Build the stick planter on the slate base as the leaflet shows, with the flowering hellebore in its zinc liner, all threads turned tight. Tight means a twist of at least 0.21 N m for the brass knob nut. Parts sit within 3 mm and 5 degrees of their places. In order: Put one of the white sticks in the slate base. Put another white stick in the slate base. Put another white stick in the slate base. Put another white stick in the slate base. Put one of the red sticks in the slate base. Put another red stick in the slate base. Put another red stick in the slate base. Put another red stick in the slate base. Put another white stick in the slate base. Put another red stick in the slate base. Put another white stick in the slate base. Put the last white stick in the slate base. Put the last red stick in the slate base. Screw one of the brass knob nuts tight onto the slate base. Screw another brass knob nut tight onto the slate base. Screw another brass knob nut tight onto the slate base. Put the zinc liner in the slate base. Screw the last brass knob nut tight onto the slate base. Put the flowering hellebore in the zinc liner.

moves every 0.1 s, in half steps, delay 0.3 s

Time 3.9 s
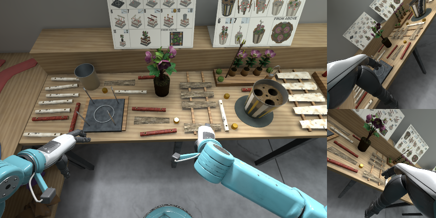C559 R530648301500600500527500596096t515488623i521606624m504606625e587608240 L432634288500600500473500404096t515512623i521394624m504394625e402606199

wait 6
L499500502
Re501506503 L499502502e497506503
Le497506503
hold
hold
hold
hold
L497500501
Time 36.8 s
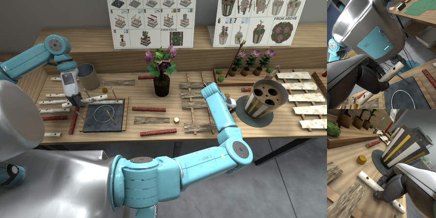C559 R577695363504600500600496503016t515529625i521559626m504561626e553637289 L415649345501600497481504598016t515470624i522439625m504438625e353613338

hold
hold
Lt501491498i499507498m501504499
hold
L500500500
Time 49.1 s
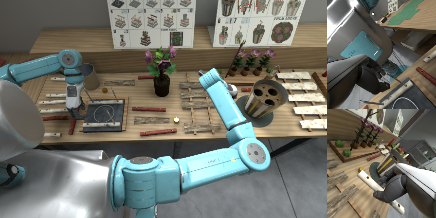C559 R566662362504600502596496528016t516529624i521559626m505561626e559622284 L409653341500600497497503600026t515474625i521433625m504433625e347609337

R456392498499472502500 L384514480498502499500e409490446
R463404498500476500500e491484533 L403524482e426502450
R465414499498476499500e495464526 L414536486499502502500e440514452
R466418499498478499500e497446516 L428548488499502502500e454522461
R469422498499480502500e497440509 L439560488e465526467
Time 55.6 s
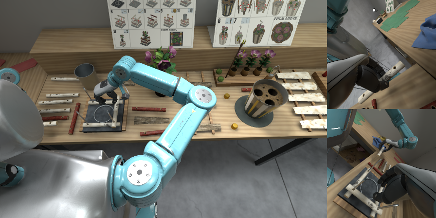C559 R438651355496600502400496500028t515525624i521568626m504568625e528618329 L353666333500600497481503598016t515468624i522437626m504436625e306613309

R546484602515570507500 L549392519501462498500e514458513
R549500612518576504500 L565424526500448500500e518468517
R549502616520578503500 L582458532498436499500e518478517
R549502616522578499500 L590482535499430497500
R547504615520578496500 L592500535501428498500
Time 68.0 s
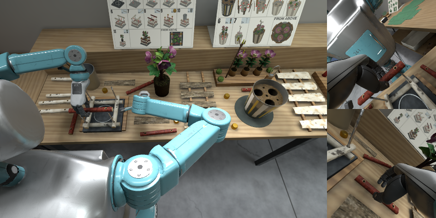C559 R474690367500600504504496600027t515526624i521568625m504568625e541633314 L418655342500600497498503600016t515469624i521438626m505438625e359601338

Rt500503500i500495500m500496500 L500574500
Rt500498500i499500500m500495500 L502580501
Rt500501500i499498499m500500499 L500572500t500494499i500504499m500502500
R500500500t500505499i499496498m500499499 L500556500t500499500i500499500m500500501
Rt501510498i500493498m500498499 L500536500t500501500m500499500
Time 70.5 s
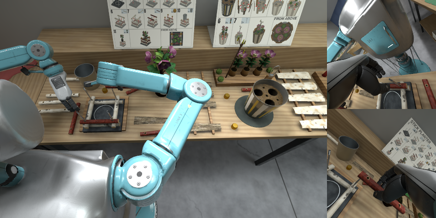C559 R449648371499600504501496600016t515529624i521560625m504561625e521617334 L403650345501600497438503578028t515475624i521432625m505432626e331600330

R416518510502496501500 L448610510500432500500
R445512507 L453606509500438500500
R475508504 L464582507501452498500
R493502502 L475554504501468498500
L489528502502484501500e494502492
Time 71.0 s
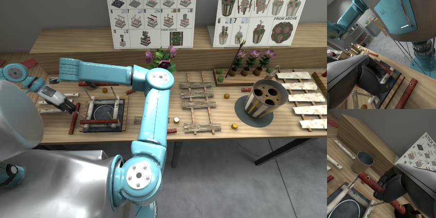C559 R419650374500600503497497600016t515529624i521560625m504561625e491616342 L387671348504600498401504516028t515475624i521432625m505432626e308609312

hold
L500500500
hold
hold
hold
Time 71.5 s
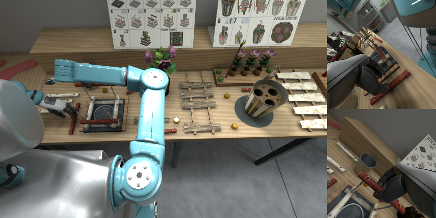C559 R417651374499600504497496600016t515529624i521560625m504561625e490616342 L383682349504600500400504496028t515475624i521432625m505432626e305611308

R499502502 L500504500
R497510501499500497500 L502520501499500496500
R497518503 L504538501501500492500
R497522501499500497500 L502546501501500492500
R500524500 L501544503500500494500t500498500i500501500m500504499
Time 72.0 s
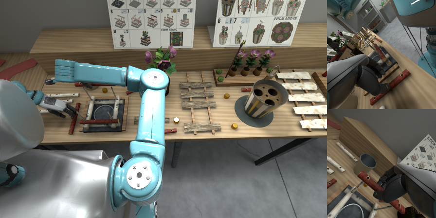C559 R417651375499600504497496600016t515529624i521560625m504561625e490616342 L383682349505600500400505496028t515475624i521432625m505432626e305611308

R500528500 L502538501t500496500i500503500m500506499
R500534500 L500532500
R500550500 L498520499t500497500i500503500m500504500
R500566500 Lt500497500i500503500m500504500
R500576500 Lt500501500i500503500m500499500
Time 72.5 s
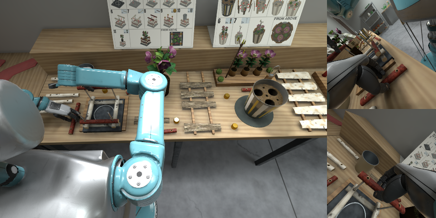C559 R416658375501600503497497600016t515529624i521560625m504561625e489619342 L384693349510599500401510496022t515472624i521434625m505436625e306618309

R500580500t500507498i500494498m500498499 Li500503500
R500568500t500503500i500498500m500499500 Li500504500
R500548500t500499500i500501500m500501500 Lt500499500i500499500m500501500
R500526500t500499500i500501500 Lt500495499i500501499m500502499
Rt500498500i500502500m500502500 Lt501491498i500504498m500503499
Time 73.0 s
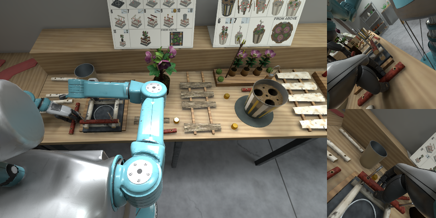C559 R416678375501600503497497600017t515529624i521560625m504561625e490631339 L383695349510600500401510496019t515472624i521438625m505437625e306620309

Rt500498500i500503500m500503500 Lt501490498m500503499
Rt500496500i500504500m500505500 Li500505499
Rt500498500i500505500m500505500
Lt501491498m500503499
R500496500t500501500m500501500 L503496499m500504499
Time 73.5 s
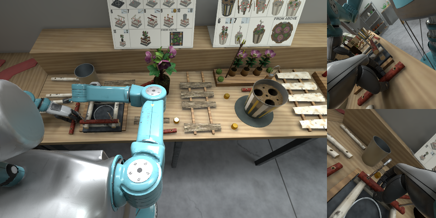C559 R416681375501600503497497600024t515526625i521564625m504565625e490633339 L383695349510600500401510496017t515469624i521438625m505438625e306620309

R500474500 L504476499
R500444500 L508448503
R500408500 L516412503502502501500
R507388504501498498500e502438513 L526386505e501448504
R537400521502488494500e537438508 L534376505e507442511
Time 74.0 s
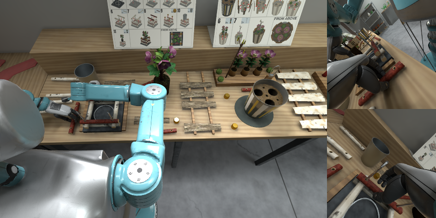C559 R416675375501600503497497600027t515525625i521568626m504568625e490630340 L384690349510600500401510496016t515469624i521438625m504438625e306617308

R573430541504474493500e577456499 L542376508498502499500e515444518
R599468557505466491500e604480485 L557388511e528450531
R609502564507462492500e611498472 L570406513500502500500e542454539
R600544559507464492500e599520464 L566442512500502500500e543468540
R587580549507470492500e578536463 L552476507e537482534
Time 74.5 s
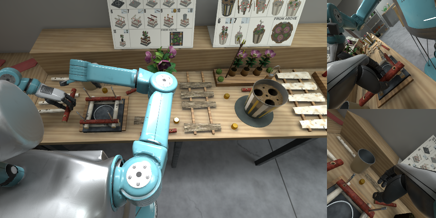C559 R430654383505600506481495598027t515525625i521568626m504568625e504618340 L394658351510600500400510498016t515469624i521438625m504438625e309603312

R573602541506474494500e561544464 L530496506
R562602536506478496500e544542469 L509500503501502498500
R548580527505484497500e529530476
R532554517504488499500
R516528510
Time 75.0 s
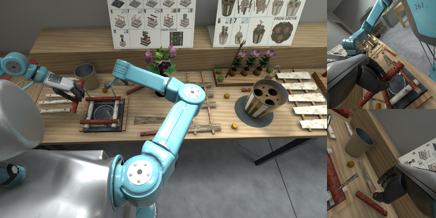C559 R451671395508599513456492589027t515525625i521568626m504568625e521624332 L406651353509600500400509499016t515469624i521438625m504438625e316598319

hold
hold
hold
hold
R500504500 L500502500
R498520499 L501510498504498499500
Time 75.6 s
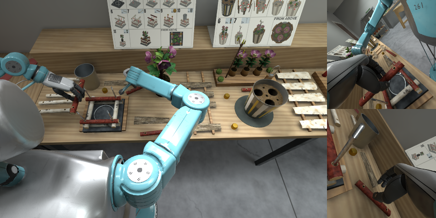C559 R457681399508598516450490586027t515525625i521568626m504568625e525629329 L406651353510599500401510500016t515469624i521438625m504438625e316598319

R498538499 L501518498508498501500
R498546499 L501524498508500501500
R500548500t500504500i500497500m500497500 L500528500
R499542502t500506500i500494500m500495500 L500534500
R500534500t500506500m500495500 L498544499
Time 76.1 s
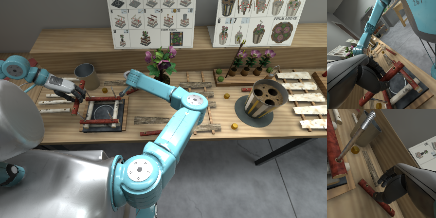C559 R456688399508598516450490586027t515525625i521568626m504568625e524633328 L406654353510599504400510499016t515469624i521438625m504438625e315599319

R500518500t500505500i500494500m500495500 L500564500
R500506500t500500499i500499500m500495500 L500578500t500493498i500504499m500502499
Rt500504499i500497499m500499500 L500572500t500498500i500501500m500501500
Rt501508498i499495498m500499499 L500556500t500501500i500499500m500499500
Rt501512497i499493497m500498498 L500532500499500502500t500501500i500499500m500499500
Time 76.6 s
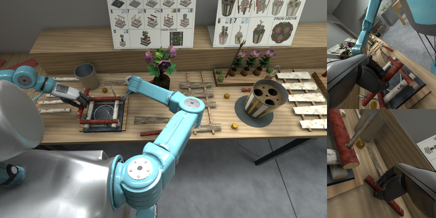C559 R456695399508598516450490586017t515530625i521563626m504562626e523636328 L406669353510599505401510500016t515469624i521438625m504438625e316607320

Lt500502500i500498500m500498500
R502500501t501512497i500493498m501497499 L500500500500500500500t500502500i500497500m500497500
Lt500503500i500497500m500497500
Lm500496500
R500500500 Li500498500
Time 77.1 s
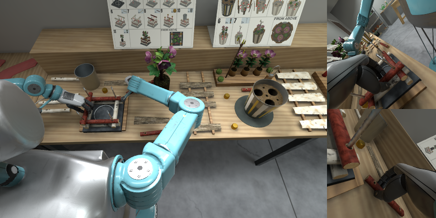C559 R456695399508598516450490586016t515531624i521562625m504563625e523636328 L406676353509599504400509500021t515472624i521435625m504436625e317611321

R500496500 L499496502m500499500
R498478499500498500500 L499476502500502500500
R492454497500496500500 L490456503500508500500
R478424490500490500500 L457468509499530502500
R461404485500484500500 L422492513499556504500
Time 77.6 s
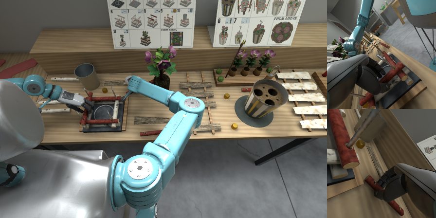C559 R456694399508598516450490586016t515532624i521562625m505563625e523636328 L406676353510599504400510500027t515474624i522432625m504432625e317611321

R451392481498480499500 L403512518497572503500e505524504
R448390478498478499500 L401522519497578503500e518516515
R449388476500478500500 L401524519499578504500e530514525
R449390476500478500500 L398526520501578504500e535510529
R446394471500474500500 L396526520500578506500
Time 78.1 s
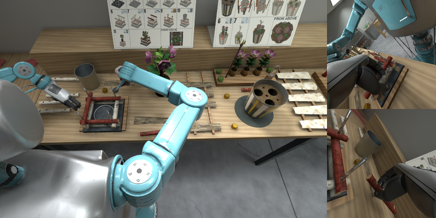C559 R448671395506598517439490579015t515532624i521562625m505562625e523627331 L389672356509600500409508541027t515474624i521432625m504432625e315613319

R448406459500468500500e481448513 L399526518500578506500
R452440429500452500500 L401526519502576507500
R461478398498438499500 L408524517502570507500
R484508387498436499500 L428518514502556507500
R506520388499440502500 L453512509503538505500
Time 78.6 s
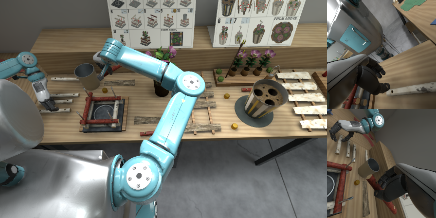C559 R434644386501598519420490560015t515532624i521562625m505562625e518613335 L361678361505600496459506591027t515474624i521432625m504432625e323616326

R532528395499446502500 L475506504501520504500
R544532403498456499500 L491502501
R540528427498468499500
R526520454498478499500
R514512477e515500488
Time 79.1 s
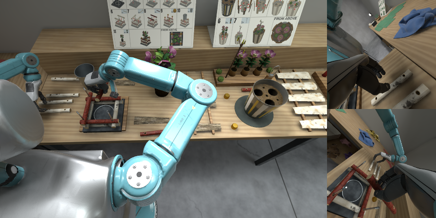C559 R434647357492598517401490510015t515532624i521562625m505562625e527616330 L347681364501600495494505600027t515474624i522432625m504432625e327617328

hold
R500500500498500499500
R500500500t503510497i499492498
hold
hold
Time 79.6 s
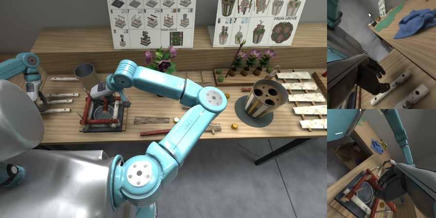C559 R438650348490598515401490497015t514532624i521562625m505562625e534618325 L347682364500600496494504600027t515474624i522432625m504432625e327617328

hold
R500502500
R501506498499498502500
R503510497
R503512497500496500500
R501512498
R501512498500498500500
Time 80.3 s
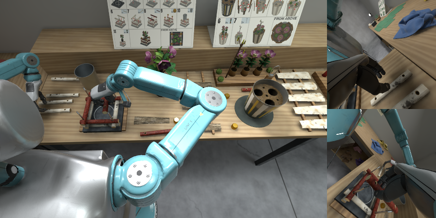C559 R438651348489598514401490496015t514532624i521562626m505562625e535619324 L347682364500600496494504600027t515474624i522432625m504432625e327617328

R501510498
R503510499
R500512500
R500512500
R500512500
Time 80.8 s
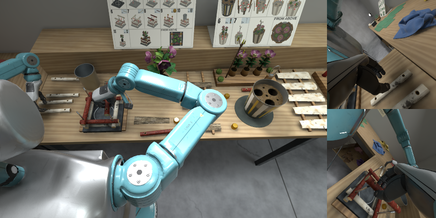C559 R439654347489598515401490494015t514532624i521562626m505562625e535621323 L347682364500600496494504600027t515474624i522432625m504432625e327617328

R500510500
R500508500
hold
hold
hold
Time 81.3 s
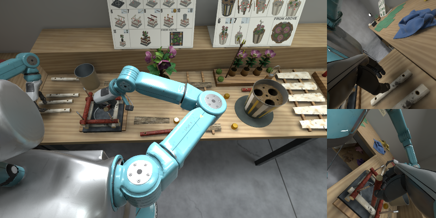C559 R439657347489598515401490494014t515532624i521562626m505560624e535622323 L347682364500600496494504600027t515474624i522432625m504432625e327617328

R501486498t504513496i500488496m500498499
R501470498t504514496
R500458500t503515495i499487495m500498499
R502456501t503515496
R508458503500502500500
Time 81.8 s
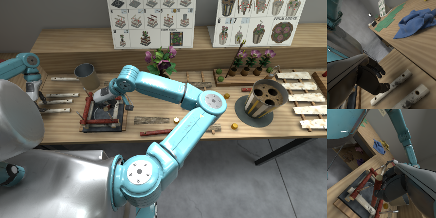C559 R439654347489598514401490494012t515533624i522562626m505559624e535621323 L347682364500600496494504600027t515474624i522432625m504432625e327617328

R518462504500504500500
R534468505500510500500
R552474507501516498500
R566484510499520497500
R572496512499524497500
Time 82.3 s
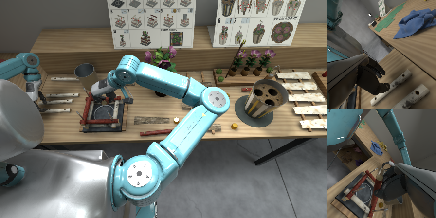C559 R441644348489598515401490496011t515534624i521563626m505558623e536617323 L347682364500600496494504600027t515474624i522432625m504432625e327617328

R566506516499532497500
R555512519499540497500
R538518519499544497500e520490471
R525520521501546498500
R518520521501546498500
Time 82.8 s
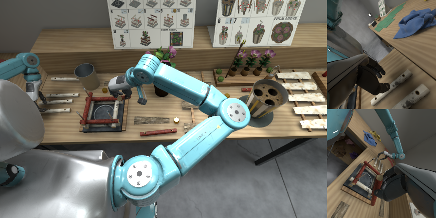C559 R460643351496599516403492524011t515534624i521563626m505558623e549614309 L347682364500600496494504600027t515474624i522432625m504432625e327617328

R519522519499546497500
R519522519499546497500
R518522521501546498500
R516522520500544500500
R516522520500544500500t502513496
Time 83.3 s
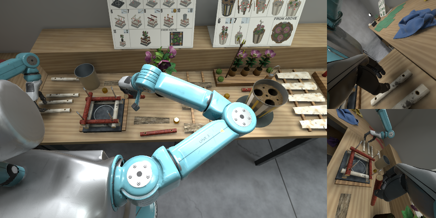C559 R466648356504599515419494559011t515534624i521563626m505558623e550614307 L347682364500600496494504600027t515474624i522432625m504432625e327617328

R519522519499546497500
R519522519499546497500
R518522521500546500500
R518520521500546500500
R518520521498544499500
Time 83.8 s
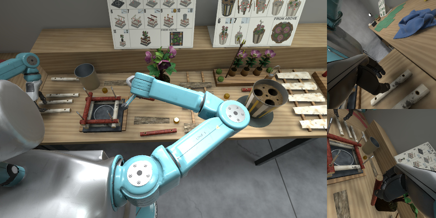C559 R471654362510599512451495587011t515534624i521563626m505558623e548616311 L347682364500600496494504600027t515474624i522432625m504432625e327617328

R517520518498540499500e478508522
R514516515501532498500e483502518
R509510510501524498500
R504506506
hold
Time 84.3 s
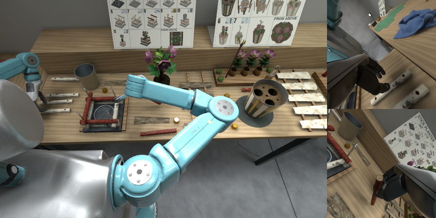C559 R477660367514599505491496600011t515534624i521563626m505558623e542620317 L347681364500600496494504600027t515474624i522432625m504432625e327617328

R500500500500500500500 L500500500
hold
hold
R500516500
R497532501
R491540501
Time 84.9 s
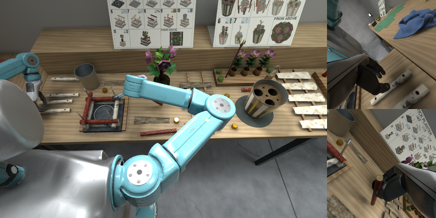C559 R477661368515599504497496600011t515534624i521563626m505558623e541620318 L347682364500600496494504600027t515474624i522432625m504432625e327617328

R485542501499500502500
R475540500500500506500
R468538500501500509500
R468542500500500506500t502511497i500487496
R470546500500500506500t500504499i500498500m500500501
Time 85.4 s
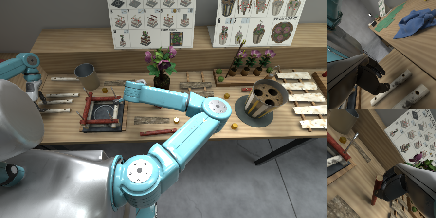C559 R474671368513599504497496600011t515534624i521563626m505558623e539625319 L347682364500600496494504600027t515474624i522432625m504432625e327617328

R475546500499500508500t500504498i500498500m500499500e488522504
R483538501500500506500t499497503i500503503m499499502e494516500
R491520501501500504500i500501502m499498501e496508499
Rt499498502i500499501m500498501
Rt500503500i500495500m500496500
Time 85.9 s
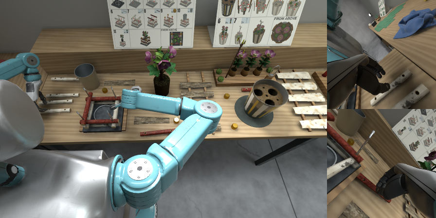C559 R467681368507600504497496600000t516543622i521554623m505557624e535631321 L347682364500600496494504600027t515474624i522432625m504432625e327617328

R500500500m500496500
Rt500503500m500496500
Rt500505499i500496499m500499500
Rt501512496i499492497m500498499
Rt501505499i500496499m500500499
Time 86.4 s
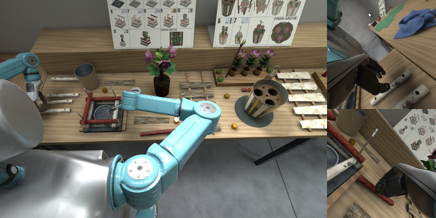C559 R466683368506600504497496600000t515541625i521552626m504553625e535632320 L347682364500600496494504600027t515474624i522432625m504432625e327617328

Rt501504499
R504494508500494506500t501500499i500500499m500503500
R508488515499486516500t501492500i500511501m500509501
R511484518497484520500t500485500i500514500m500514501
R509484516498484518500t500485501i500514500m500513501
R506488513500490513500t500489500
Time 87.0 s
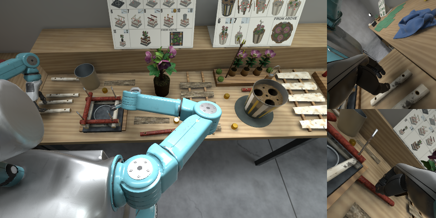C559 R466682369502600504494496600000t515542624i521553626m504553624e538631318 L347682364500600496494504600027t515474624i522432625m504432625e327617328

R503494505500496506500t500495500
hold
hold
hold
R501526504500504494500 L500520500
